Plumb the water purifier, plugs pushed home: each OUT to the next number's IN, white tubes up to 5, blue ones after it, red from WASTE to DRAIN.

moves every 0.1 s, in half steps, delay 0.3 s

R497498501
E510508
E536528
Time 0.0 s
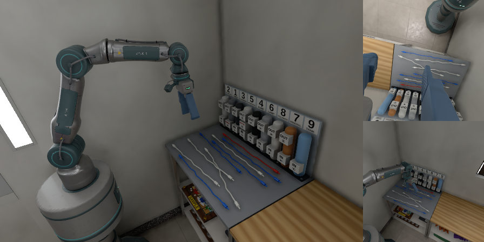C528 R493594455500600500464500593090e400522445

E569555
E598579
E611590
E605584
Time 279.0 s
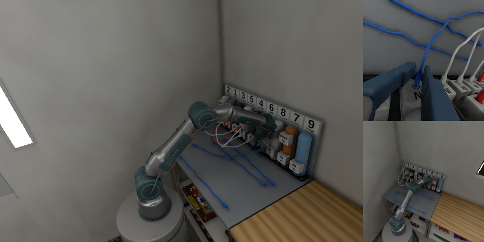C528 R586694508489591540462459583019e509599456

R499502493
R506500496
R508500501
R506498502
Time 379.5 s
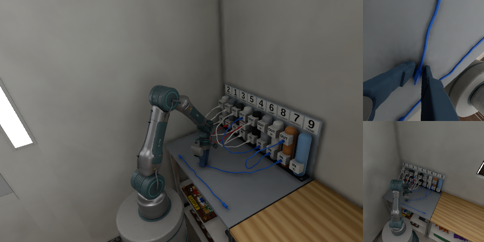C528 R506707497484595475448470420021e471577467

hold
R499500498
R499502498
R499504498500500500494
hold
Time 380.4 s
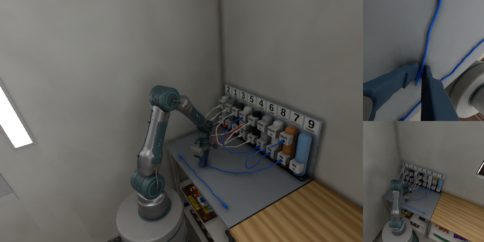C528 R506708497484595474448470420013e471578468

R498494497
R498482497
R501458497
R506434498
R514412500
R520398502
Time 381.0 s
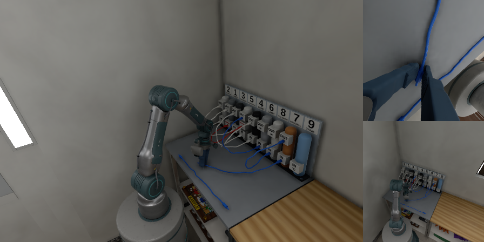C528 R506706496484595474448470420012e470577467

R529388501
R539388501
R553394502500502500500
R563404502500506500500
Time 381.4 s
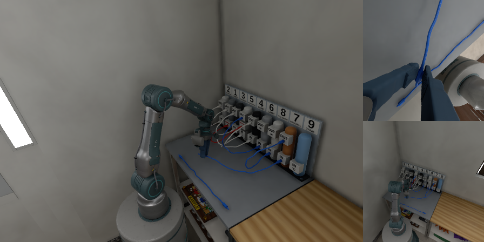C528 R509687497484595475448470420012e464573460

R568418502498522501500
R564432503497538502500
R560444503497554502500
R554452504497564503500
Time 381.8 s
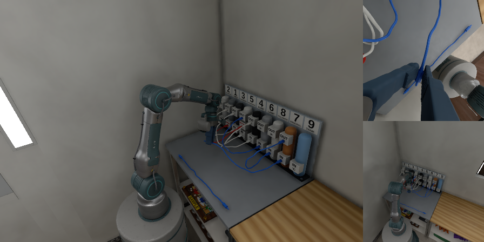C528 R520666497483596476445470422012e463572456

R551464504497570503500
R551476505498572503500
R552488505498572504500
R551496507499570502500
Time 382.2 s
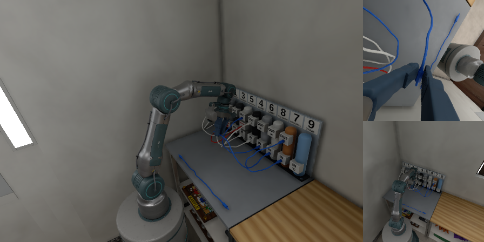C528 R533655499473595483420468450012e472575458

R550498506500570502500
R550498505500570502500
R552498505502570504500
R552500506503570504500
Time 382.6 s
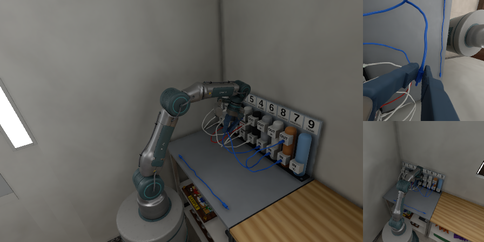C528 R544653500465594498406465497012e482580458

R554498507502572501500
R553498507503572501500
R555498507503570501500
R559500507501568502500
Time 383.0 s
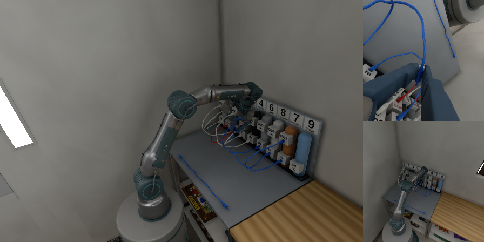C528 R555653502466593517418462543012e489583455

R564510506501556501500
R567524508503544500500
R565534509503526499500
R554532513
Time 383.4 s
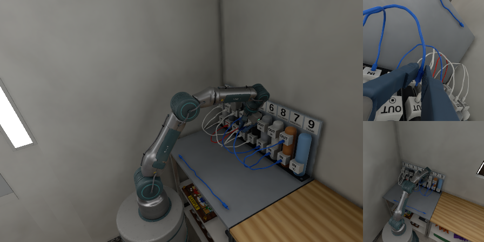C528 R567653503478592532449461577012e492584452

R537524511501502498500
R519512507
R505500503
hold
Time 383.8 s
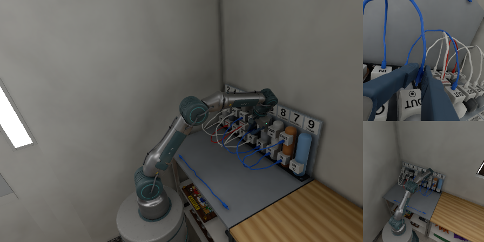C528 R581660505482591537462459583012e501591453

hold
hold
hold
hold
R497498503
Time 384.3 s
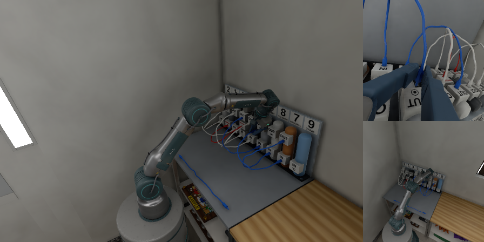C528 R582661506483591537462459583012e503593454

hold
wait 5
R507494503499500502500
R517492506498500504500
R517496506
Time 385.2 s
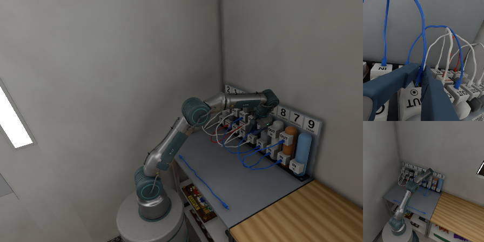C528 R582661506483591537462459583012e503593454

R511498505499498502500
R506496505
R508496506
R511496505
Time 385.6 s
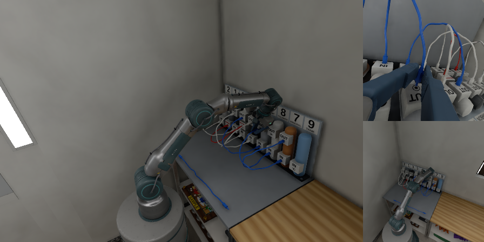C528 R585661507481591536463459583012e507596455

R511496505
R507498503
hold
hold
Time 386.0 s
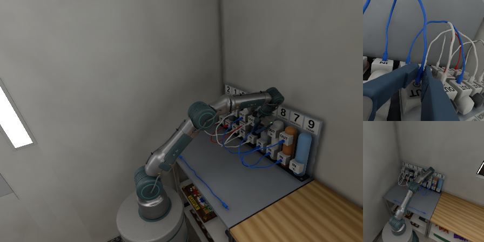C528 R587660508481591536462459583012e510600457

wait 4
R500498500501502498494
R500498500501502498494
R500498500501500498494
hold
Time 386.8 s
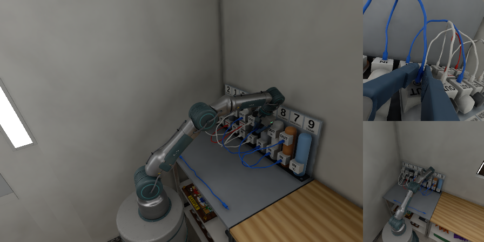C528 R588660509481591536462459583012e511601457

R504496502
R509496504500502500500
R514496509501504498500
R518498508
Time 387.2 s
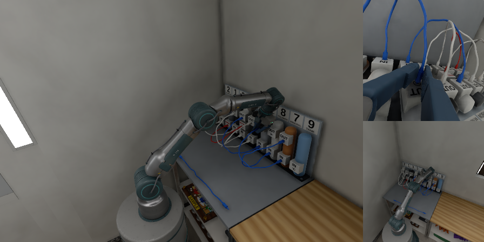C528 R588660509481591536462459583012e510600457

R520498509
R518498508
hold
hold
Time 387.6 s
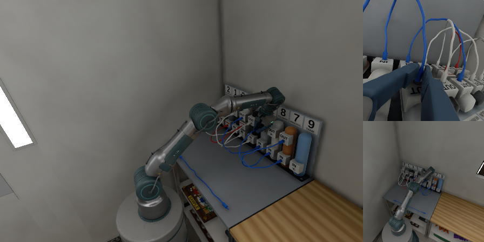C528 R589660509481591536464459584012e512602457

hold
R502498501
R495498498
R493498497
hold
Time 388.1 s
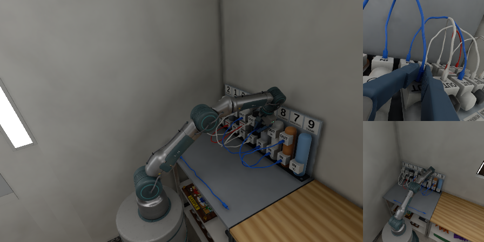C528 R590660510481591536464459584011e513604458

hold
hold
hold
hold
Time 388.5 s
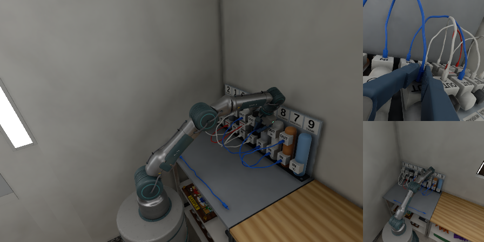C528 R590660510482591537463459584011e511601457

R496496498497500501510
hold
R497496501500500500500
R498496499
R497492497
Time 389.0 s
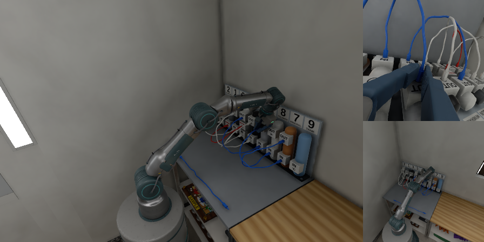C528 R590660510482592536463460584011e511601457

R494484493
R487470485
R480460476
R465456460500506500500
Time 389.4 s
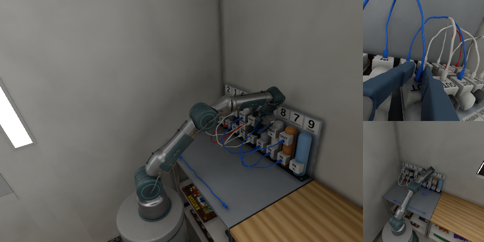C528 R590659509482591537463459584021e511601457

R450460445498516499500
R436472426496532498500
R426488413496546499500
R422500402496558499500
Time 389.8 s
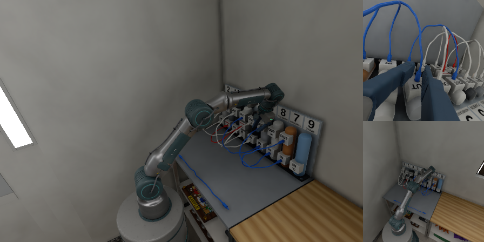C528 R585652503483591537466459585021e506595454

R421504399494564499500
R419508398492564501500
R421512398492564502500
R423522400494562501500
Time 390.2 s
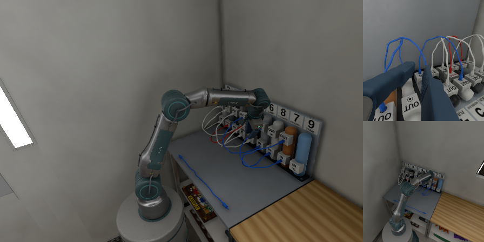C528 R570651485498592539498461592021e483577443

R427536404494560502500
R430554409493556503500
R435570415493552504500
R435578416495550503500
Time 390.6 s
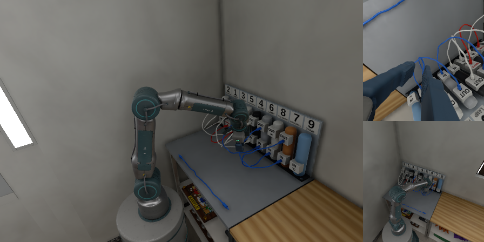C528 R554655463515593533540464584021e457568435

R433580417495550504500
R433580417494546503500
R435580419495540503500
R437578420496530502500
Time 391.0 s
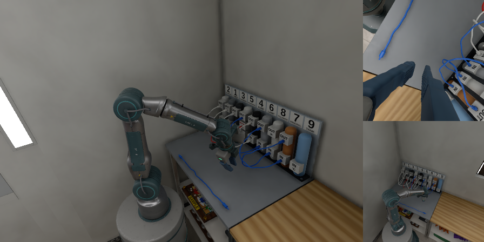C528 R540670445524594523569467564021e442566433

R442572426498518503500
R455554445496508503500
R471534465
R484516483
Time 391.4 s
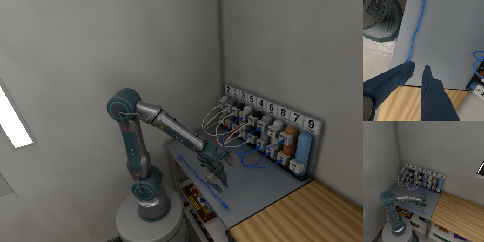C528 R527686429528595515584469544021e437566434

hold
R498500499
R500498500500500500500
hold
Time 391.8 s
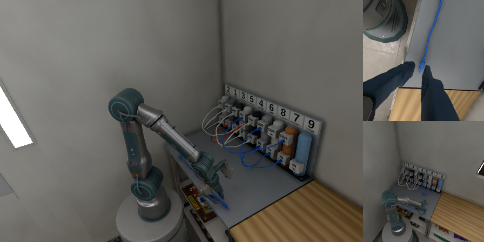C528 R521693422527595513585470543021e439566433

hold
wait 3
R504510506
R511524514
R518540522500498500500
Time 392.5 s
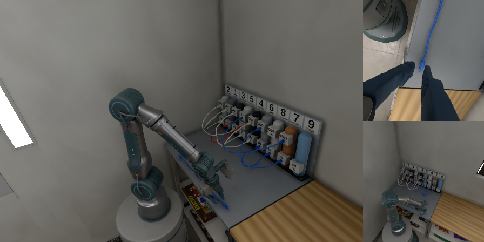C528 R522693422527595513585470543021e440566433

R519546525
R515546519500498500500
R508538511
R500528504
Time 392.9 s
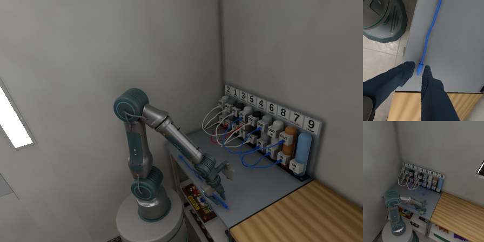C528 R524698425527595513585470543021e446566431

R497518501
R498508499
hold
hold
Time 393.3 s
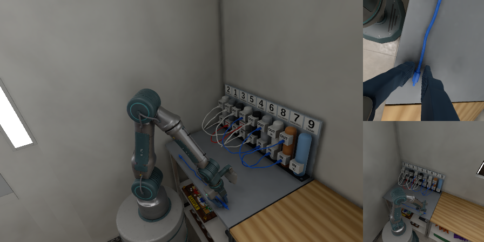C528 R527707428526596513585470544021e457568430

R500502500501500498496
hold
hold
hold
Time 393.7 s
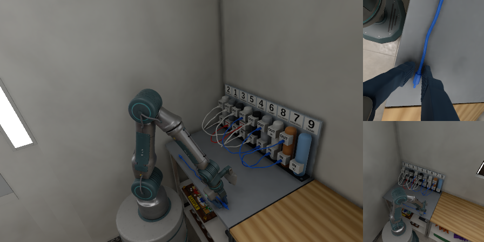C528 R526708428526596513585471544020e458568429

R499500502
R499504502
R499506502
R499506502500500500494
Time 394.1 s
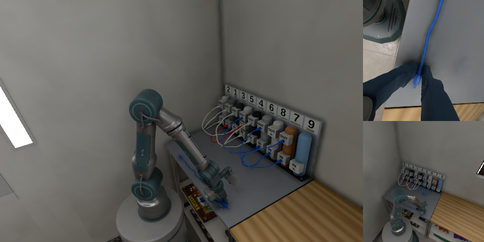C528 R527708427527595514585470544016e458568429

hold
R499506502500500500494
hold
hold
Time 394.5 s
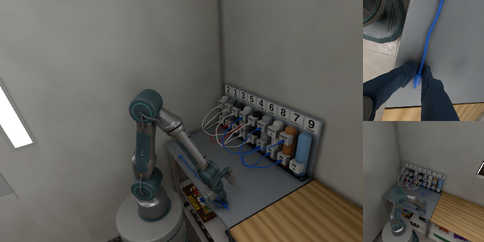C528 R526708427527595513585470544016e459568429

hold
hold
hold
R499498502
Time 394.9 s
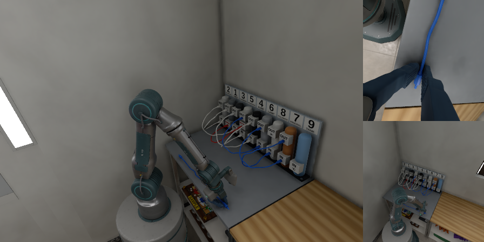C528 R526708427527595514585470544012e459568429

R501488503
R507470504500496500500
R516454504501490498500
R541446504501480498500
R563448506500468500500
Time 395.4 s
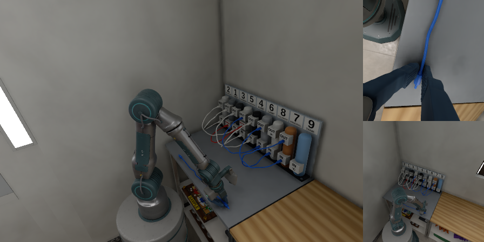C528 R527707428526596514585470544012e458568429

R587456507500456500500
R600464508500448500500
R606472509500442500500
R606476510501440499500
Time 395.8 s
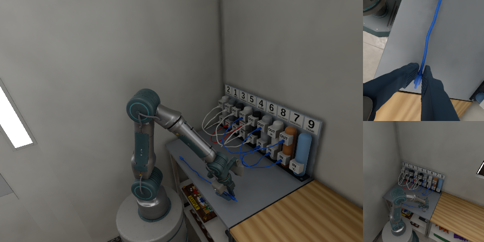C528 R537697429524595518575470559012e456568430

R604482514502440499500
R600484520502440499500
R596488529502436499500
R593490535501436497500
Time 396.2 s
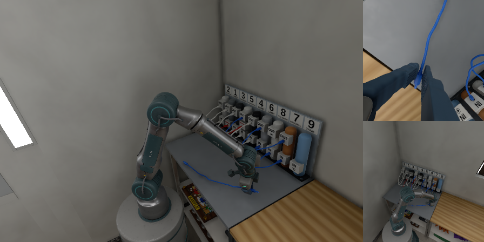C528 R560691430514596526545471584012e474573427

R592496541506436497500
R590498548508438495500
R586504552514446495500
R578508555517456495500
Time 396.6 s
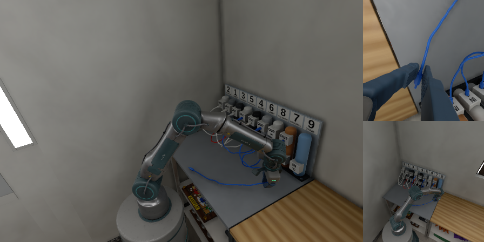C528 R580689436500595530502470595012e494583426

R563514543513470497500
R548516533509482499500
R530512521
R517508512
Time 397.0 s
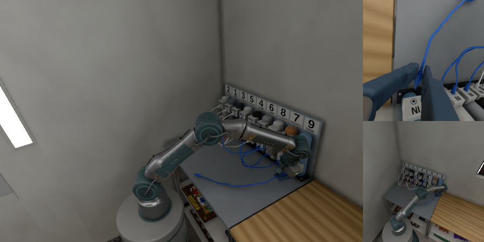C528 R598691447489592537467462586012e513600428

hold
R499500502501500498500
hold
hold
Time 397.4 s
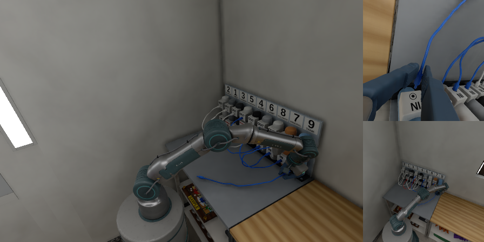C528 R605694451487591539462460583012e521610430

hold
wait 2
R512496507501500498500
R525494513502498496500
R525496513
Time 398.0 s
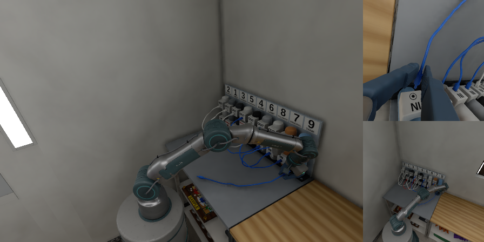C528 R605694451488591539462460583012e521610430

R514496508
R508496506
R508496506
R510496507
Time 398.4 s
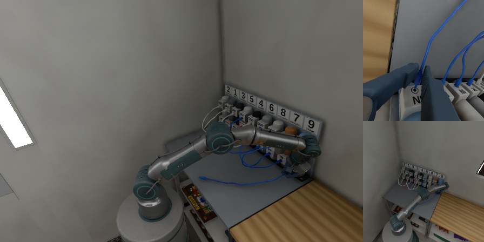C528 R609694453489591539461459582012e524614430

R510496507
hold
hold
hold
